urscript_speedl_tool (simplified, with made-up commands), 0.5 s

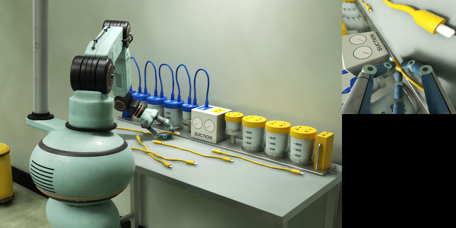R 0 645 2016, 83 55 -6, -38 65 66, 14, tips 0 -17 146, 13 7 146, -13 7 146. Base. Camera 676, 0 27 96, 100 0 0

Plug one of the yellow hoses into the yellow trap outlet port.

speedl(in_tool([0.000, 0.000, 0.000, 0.00, 0.00, 0.00]), a=5)
rq_move(255)
set_thumb([0.000, 0.021, -0.013])
set_index([-0.040, -0.023, -0.024])
set_middle([0.039, -0.022, -0.024])
set_base([0.000, 0.000, 0.000])
